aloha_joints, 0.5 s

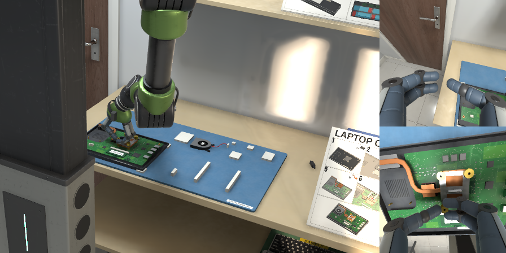R joints -35 11 69 40 -60 110, 442 114 886, 0 5 -100, 0 -100 -5, 2, tips 0 -10 129, 12 9 130, -12 8 130. L joints 42 -13 129 57 -96 58, 461 371 1152, 71 15 -68, 18 -98 -2, 12, tips 0 15 129, 12 -14 130, -12 -14 131. Torso joints 819. Base. Camera -997 -737 1854, 82 33 -47, 41 -91 7
[0.732, -0.219, 2.255, 0.988, -1.681, 1.008, 0.10, 0.000, 0.015, 0.129, 0.012, -0.014, 0.130, -0.012, -0.014, 0.131, -0.611, 0.194, 1.209, 0.703, -1.039, 1.925, 0.01, 0.000, -0.010, 0.129, 0.012, 0.009, 0.130, -0.012, 0.008, 0.130, 0.819, 0.000, 0.000, 0.000]

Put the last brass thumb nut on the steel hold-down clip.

[0.732, -0.219, 2.255, 0.988, -1.681, 1.008, 0.10, 0.000, 0.015, 0.129, 0.012, -0.014, 0.130, -0.012, -0.014, 0.130, -0.609, 0.198, 1.182, 0.715, -1.018, 1.909, 0.03, 0.000, -0.013, 0.129, 0.012, 0.010, 0.130, -0.012, 0.010, 0.130, 0.819, 0.000, 0.000, 0.000]
